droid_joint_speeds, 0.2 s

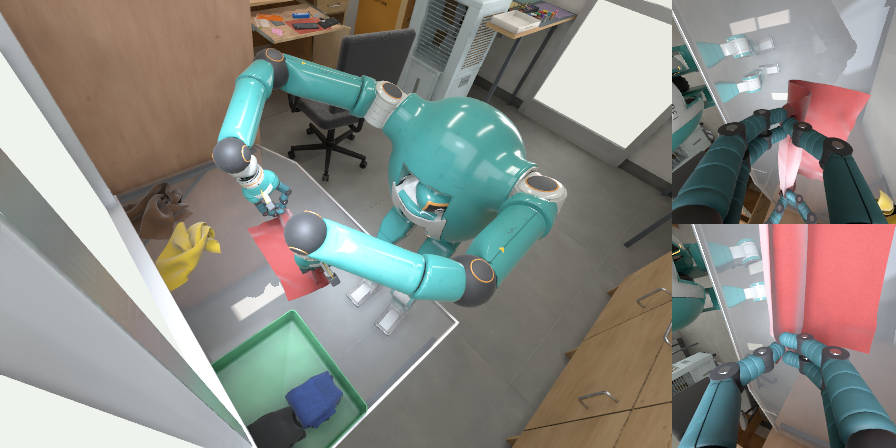R joints 124 70 -94 89 127 -97 54, 469 -228 917, -43 9 -90, 88 -18 -44, 0, tips 0 -8 144, 12 3 146, -12 5 145. L joints 116 31 -66 64 -70 104 50, 505 -26 923, -36 -11 -93, 91 -25 -32, 0, tips 0 7 146, 12 -5 147, -12 -3 146. Torso joints 378. Base. Camera 814 228 1574, -50 -38 -78, -71 69 12

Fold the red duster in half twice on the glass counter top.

[-0.01, 0.10, 0.04, 0.22, 0.07, 0.01, 0.08, 1.00, 0.000, 0.000, 0.000, 0.000, 0.000, 0.000, 0.000, 0.000, 0.000, -0.07, 0.12, 0.04, 0.34, 0.11, 0.01, 0.20, 1.00, 0.000, 0.000, 0.000, 0.000, 0.000, 0.000, 0.000, 0.000, 0.000, 0.000, 0.000, 0.000, 0.00]
